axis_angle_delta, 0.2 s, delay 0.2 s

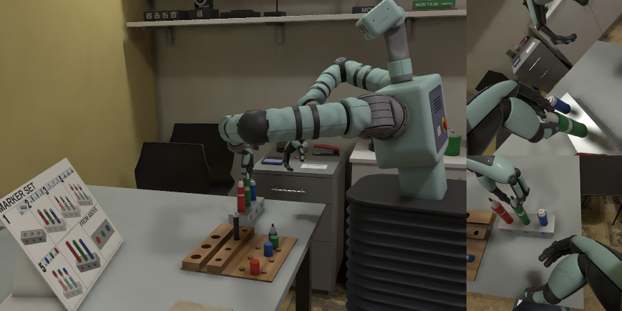R 394 1 172, -46 62 -64, 77 -8 -63, 44, tips 13 11 104, 20 68 105, 6 67 105. L 526 108 146, 2 1 -100, -17 99 1, 11, tips 13 -25 104, 20 -50 105, 5 -48 105. Base. Camera -231 1541 610, 48 -85 -24, -88 -48 -3

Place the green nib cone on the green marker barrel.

right position: 0.0 0.0 0.0; gripper: 4.3; thumb: 0.0 0.1 0.1; index: 0.0 0.0 0.0; middle: 0.0 -0.1 0.1
left position: 0.1 0.1 -0.9; rotation: 0.03 -0.99 -0.17 0.1; gripper: 0.0; thumb: -0.1 -0.6 -0.1; index: -0.1 0.3 -0.1; middle: 0.1 0.3 -0.1
base: 0.0 0.0 0.0
